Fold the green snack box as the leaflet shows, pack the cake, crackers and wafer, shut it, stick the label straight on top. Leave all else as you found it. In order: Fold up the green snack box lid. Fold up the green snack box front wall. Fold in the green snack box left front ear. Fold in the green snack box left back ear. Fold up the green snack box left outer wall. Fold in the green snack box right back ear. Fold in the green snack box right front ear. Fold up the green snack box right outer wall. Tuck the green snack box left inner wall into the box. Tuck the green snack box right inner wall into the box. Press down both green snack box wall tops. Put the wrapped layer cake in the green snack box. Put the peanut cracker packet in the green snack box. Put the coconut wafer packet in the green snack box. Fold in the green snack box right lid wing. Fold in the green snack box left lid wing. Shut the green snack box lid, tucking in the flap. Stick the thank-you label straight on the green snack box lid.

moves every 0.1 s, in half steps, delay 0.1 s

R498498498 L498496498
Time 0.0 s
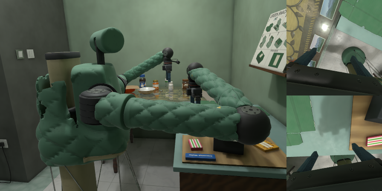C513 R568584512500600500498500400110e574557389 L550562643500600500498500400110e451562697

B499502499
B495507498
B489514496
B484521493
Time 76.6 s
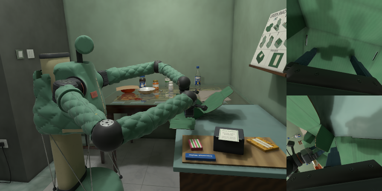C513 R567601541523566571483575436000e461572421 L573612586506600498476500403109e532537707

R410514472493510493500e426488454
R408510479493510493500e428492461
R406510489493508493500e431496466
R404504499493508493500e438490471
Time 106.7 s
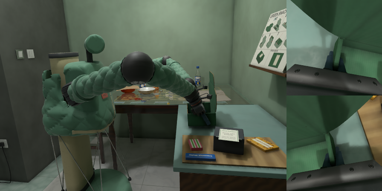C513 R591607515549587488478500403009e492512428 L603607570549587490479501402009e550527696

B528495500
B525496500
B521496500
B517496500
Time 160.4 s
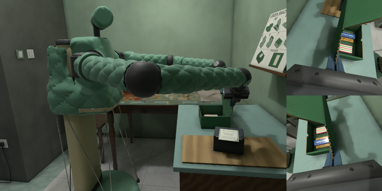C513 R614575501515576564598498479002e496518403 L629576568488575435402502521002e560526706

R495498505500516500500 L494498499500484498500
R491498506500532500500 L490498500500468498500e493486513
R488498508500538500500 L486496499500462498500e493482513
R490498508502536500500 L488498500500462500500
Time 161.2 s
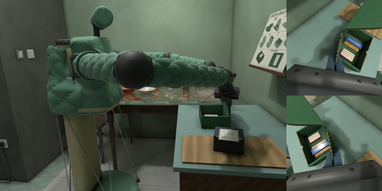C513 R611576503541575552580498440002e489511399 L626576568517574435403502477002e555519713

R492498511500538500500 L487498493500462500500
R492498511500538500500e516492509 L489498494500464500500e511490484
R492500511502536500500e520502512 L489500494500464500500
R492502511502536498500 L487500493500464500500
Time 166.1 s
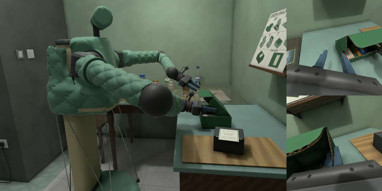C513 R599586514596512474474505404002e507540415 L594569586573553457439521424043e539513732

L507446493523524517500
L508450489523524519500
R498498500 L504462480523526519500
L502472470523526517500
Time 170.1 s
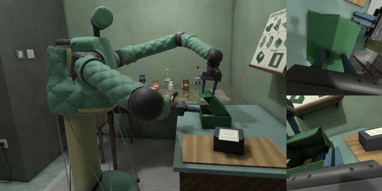C513 R575584509596514475474504404000e495539406 L595568540484599503404484521050e575481658

R493492452491490535500
R497492456491488535500e448434463
R506494460491488535500
R517498467495486534500
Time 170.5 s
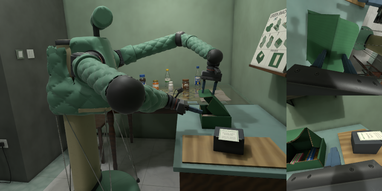C513 R574582497592535480482492402000e481526395 L595568540484599504404484521051e575481658

R528502473497484536500
R537504479499484535500
R544504484501484535500e509450504 Le504510489
R547504487501484535500e524448513
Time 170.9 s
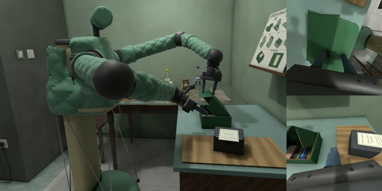C513 R580583490581557489496486401000e475515392 L595568540484599504404484521050e575481658

R547504489501484535500
R546504487501484535500
R547504487505482534500
R549506488510482531500
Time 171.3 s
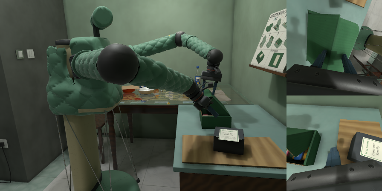C513 R590585486565576498511488401000e479504394 L595568540484599504404484521050e575481658

R549506488512482531500e542472525
R547504491512480529500
R547506497514480529500
R543510509515482527500
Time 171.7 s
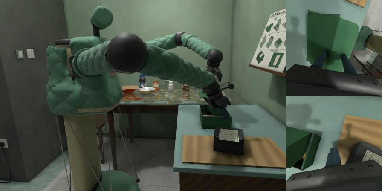C513 R603587483542590516529503404000e488498399 L595568540484599504404484521050e575480658

R541510520518480524500
R539512528522480523500
R538514536524480521500
R536516542524480521500
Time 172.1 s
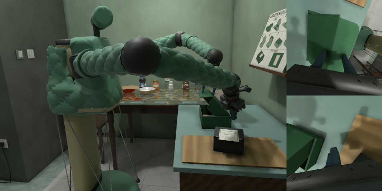C513 R612590487523592531539521410000e496503404 L595568540484599504404484521050e575480658

R534516546524480521500e565562550
R531514547525480519500e570562557
R531512549525480517500e567564561
R528510555527482518500e565568564
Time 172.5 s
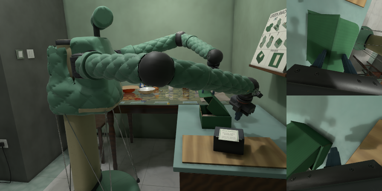C513 R620594496502587550547543423000e508514413 L595568540484599504404484521050e575480658

R522506562530482514500e560568565
R516506573531484510500e552572564
R514504582525488507500e554564568
R514506591517492506500e549550569
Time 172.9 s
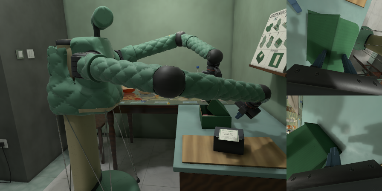C513 R625596509485573567550564442000e519526424 L595568540484599504404484521050e575480658

R516506601510496502500e554538574
R515506599e549522569
R510500563e533516550
R502496521e519512528
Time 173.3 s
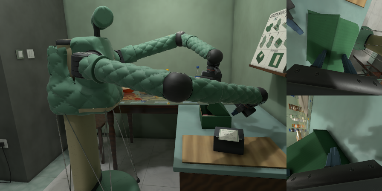C513 R629598530480566572551570450000e528532436 L595568540484599503404484521050e575480658

R498496500e513514519
Re513514519
hold
hold
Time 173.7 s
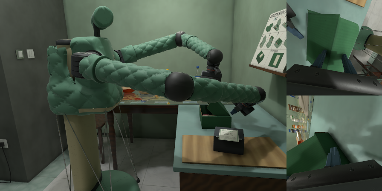C513 R629599532481566572551570449000e529532437 L595568540484599504404484521050e575480658

R489496502 L498504502497500485500
R483496503 L498510502494500470497
R479496502 L496512501493500466500
R481498502 L498512502493500466500
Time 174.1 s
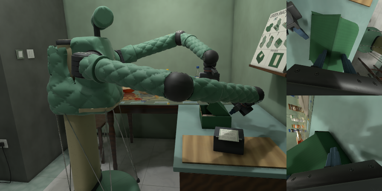C513 R627598533481567572551570449000e528532436 L595570540498600501402498522048e574478659

R489498502 L500512502493500466500e496486497
L502512502493500466496e497486495
R498498502 L502512500493500464500e500492492
L500514502493500464497e502500490
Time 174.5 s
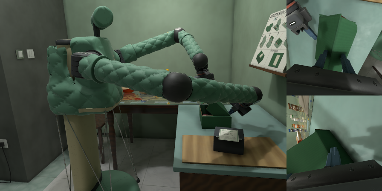C513 R626598533481566572551570449000e527532434 L595573540524597495405524521044e572473661

L498514502493500464500e503502486
L498516502493500466500e505508485
L498518502493500466500
L495522503493500464497
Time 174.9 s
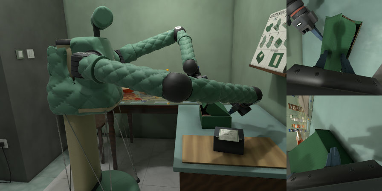C513 R626598533481566572551570449000e527532434 L595577540551585489417552519041e572472659

L491528504493500464500
L489530504493500466500
L487536503494500470500e518546471
L483538505495498476507e517544469
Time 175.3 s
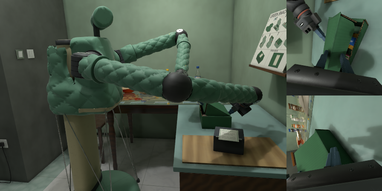C513 R626598533481566572551570449000e527532434 L593582541569571485430570516039e574477656

L481530504499498494500
L478520506502500509521
L476522507502500511500
L472530509
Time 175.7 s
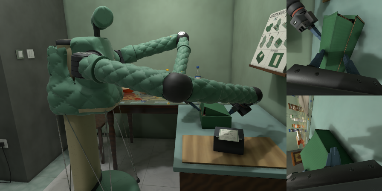C513 R626599533481566572551570449000e527532434 L589588542571569485432572515061e576481653

L476538505
L485540505502500502505e509534487
L489542504e509532487
L489538504500500500500e508536489
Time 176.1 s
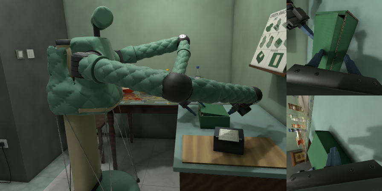C513 R626599533481566572551570449000e527532434 L585597543569571485431571515066e577487651

L491520502e506526493
L495506503e502514498
L498498502e501504496
Le501506496
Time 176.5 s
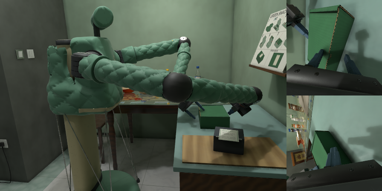C513 R626599533481566572551570449000e527532434 L584601543570570485431571515066e578491650

hold
hold
R499488467499496496536 L493470513499496506495
R495480434500492490500e489498483 L487446524498492510481
R490478431500486482500e484494478 L489450524496486518500
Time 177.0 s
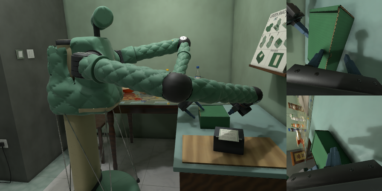C513 R626598530481567572552569450000e526532433 L583599544568572486430570514061e578489651

R483484442497480475500e484498480 L497468524495478524486
R481486445495476473500e484498480 L505474526494476527500
R481488443497476473500e480500478 L507474528496476528486
R479484443498478471500 L508472530496476528500
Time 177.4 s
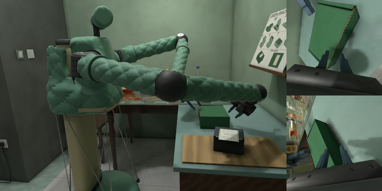C513 R623595516483571568570558458036e519529425 L582591549557581492418558501033e575484661

R474480446498478471500 L507472528494476527489
R471476451496476471500 L509476528494476527500
R468472457496476471500 L512478529494476529495
R464470464497478473500e469490471 L517482528494476529500e492508531
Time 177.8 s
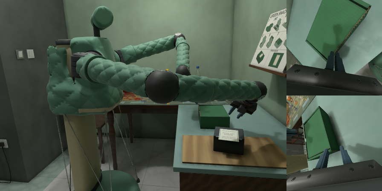C513 R618591503488576564587539471036e510527415 L585585555540592498409539483005e572482671

R462468468497478473500 L519486528494476527500
R462466468498476471500 L523488527494476527500
R462468466498476471500 L525490528494476527500
R465472462497478473500 L527492526494476527500
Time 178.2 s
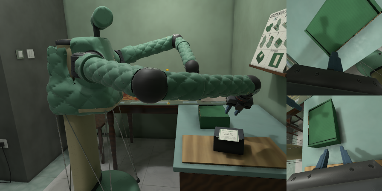C513 R610585495494579561597518487036e499524406 L589582561519598500408518465000e570484680

R468476459497478473500e460494474 L529496526494478527500
R471480453497476473500 L529496526494478527500
R471484449496476471500 L529496526496476528500
R473486450496476471500 L531496527496476528500
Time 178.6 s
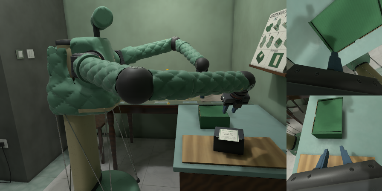C513 R602580484501581559600494506036e485522397 L596581567496600497415495447000e568490687

R475488450497478473500 L532494525494476527500e503528507
R476486448497478473500 L532494525494476527500
R474488448498478471500 L530494522494476527500
R474488446498476471500 L530494524494476527500
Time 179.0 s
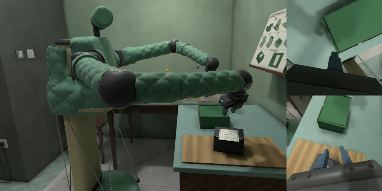C513 R598578474508581558595476521036e476523393 L603581571478597491428478435000e568494690

R474488446498476471500e458504483 L532494525494476527500
R476490446497478473500 L532494525494476527500
R475494444496478471500 L532494525494476527500
R473498441498476471500 L532492523494476527500e509526487
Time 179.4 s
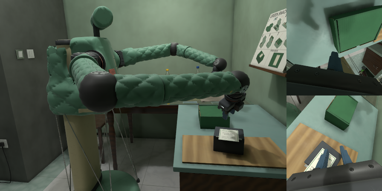C513 R592576461515580558582457537036e464524388 L610580576461590482447462424000e567500692

R472502439497476473500 L533492521494476527500
R472504439498478471500 L533492521494476527500
R475504444498478471500 L531494520495478525500
R475504442498476471500e467506493 L518494514497486516500
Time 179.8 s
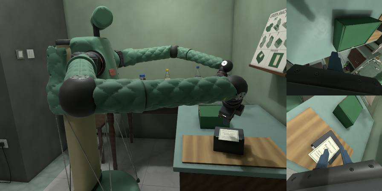C513 R587577448522577560562441552036e451526384 L617578580447579470472450418000e567505693

R473504443497478473500 L505496507
R474508446497478473500
R479520455497480473500
R486552469497488483500
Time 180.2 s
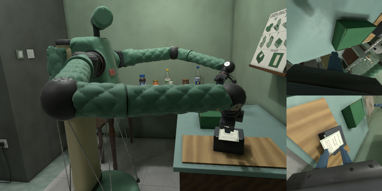C513 R581580433528572564535431563036e439527382 L620578582443575465480447418000e567507693

R490574480
R495552493
R496514499500500500500
hold
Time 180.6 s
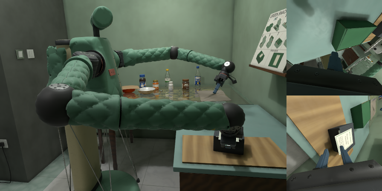C513 R579592429529571564530429564036e438530382 L620578582443575465480447418000e567508693

hold
hold
R500498502
R502498502
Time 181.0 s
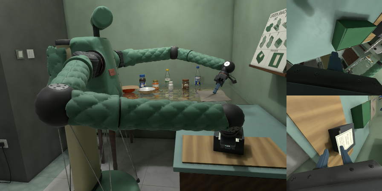C513 R579591429529571564530429564036e437530382 L620578582444575465480447418000e567507693

R501498504
L499498504
hold
hold
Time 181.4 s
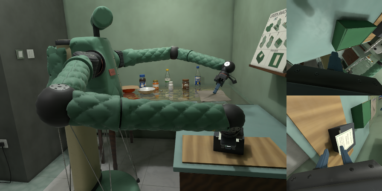C513 R579592430529571564530429564036e438530382 L620578582443575465480447418000e567507693

hold
R508496520e527506506 L498498502
R518498540500498500500e539508508
R520498551e543512509
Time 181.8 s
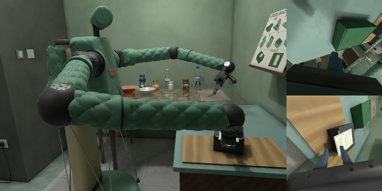C513 R581592432529571564530429564036e439530382 L620578582444575465480447418000e567507693

R519494547e539510508
R511482527
R500470508
R498476502
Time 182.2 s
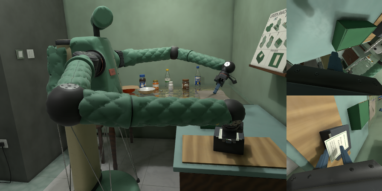C513 R584590439529571564529429564036e444530383 L620578582443575465480447418000e567507693

R498490502
hold
R500498502500500500464
hold
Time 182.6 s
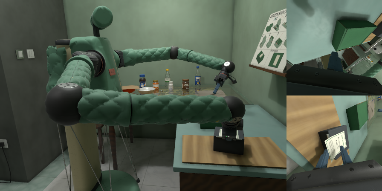C513 R584588439529571565529429564036e444530383 L620578582443575465480447418000e567507693

hold
hold
hold
hold
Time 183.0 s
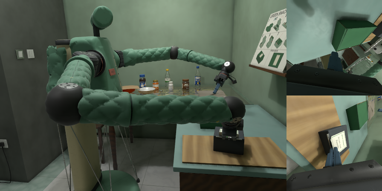C513 R584588439529571565529429564000e444530383 L620578582443575465480447418000e567507693

R498496502
R496490499
R495484495
R493482493
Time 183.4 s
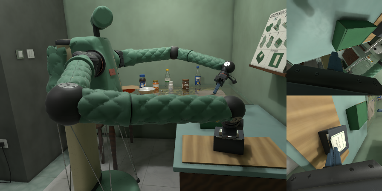C513 R584587439529571565529429564000e444530383 L620578582443575465480447418000e567507693

R495478495
R501456506
R506432520
R509418526e524486503
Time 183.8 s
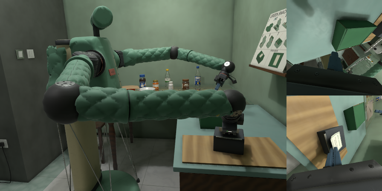C513 R584580439529571565529429564000e443528383 L620578582443575465480447418000e567507693

R510424531500502500500e526484503
R512450551500516500500e520488502
R515476577500530500500
R516490583500534500500
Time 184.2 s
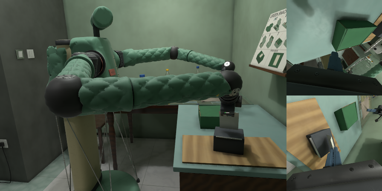C513 R587568448534571562535430562000e444524383 L620578582443575465480447418000e567508693

R515490587500536500500
R515492587500536498500
R515490587500536498500e543490509
R515492578500536500500e553492513
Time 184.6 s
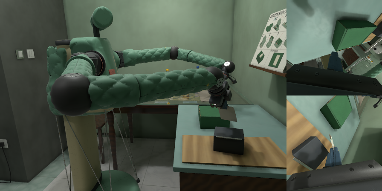C513 R590567467550571550550429550000e448523383 L620578582443575465480447418000e567508693

R515492578500538500500e562500517
R514492582500536500500e571506521
R515492589500536500500
R517496589500536500500
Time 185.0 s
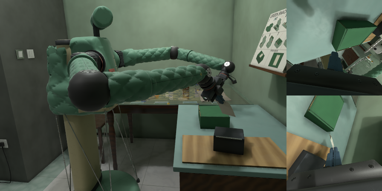C513 R594565487562571533563429533000e463522387 L620578582443575465480447418000e567507693

R517500587500534500500
R515502587500536500500
R515504578500538500500
R515504577500536500500
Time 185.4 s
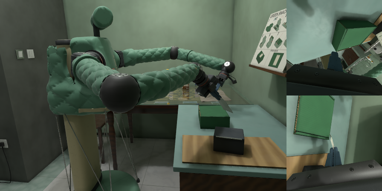C513 R598566503568571517569430517000e478526394 L620578582443575465480447418000e567507693

R514504580500536500500e610522571
R515504585500536500500
R515504585498536500500
R514506582498536500500
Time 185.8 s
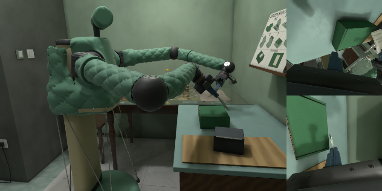C513 R602568521570571498571430498000e501531408 L620578583443575465480447418000e567507693

R511504576500534500500
R505502548500522500500
R499498514
hold
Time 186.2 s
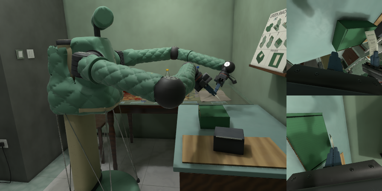C513 R604569534569571484569430484000e519535426 L620578583443575465480447418000e567507693

hold
hold
hold
hold
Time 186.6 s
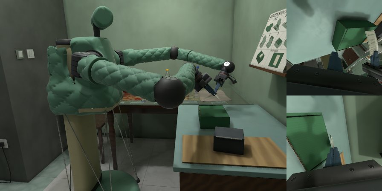C513 R604569534569571484569429484000e519535426 L620578583443575465480447418000e567507693

R498498498
hold
hold
hold
